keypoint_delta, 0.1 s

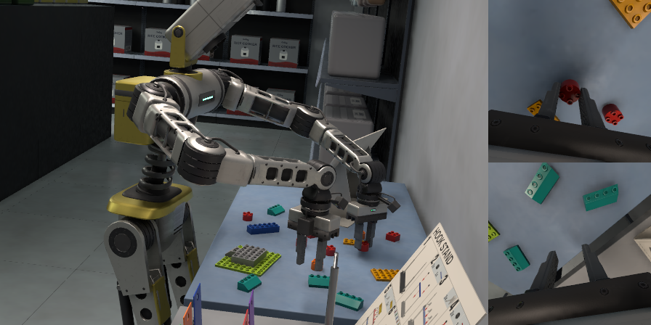R 193 573 1444, 0 100 0, 78 0 -62, 39. L 386 642 1786, 1 100 0, -85 1 -53, 30. Base. Camera 675, 2 23 97, 100 -7 0

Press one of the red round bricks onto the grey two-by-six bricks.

R500500500 L470476487508500507492500495 B500500500
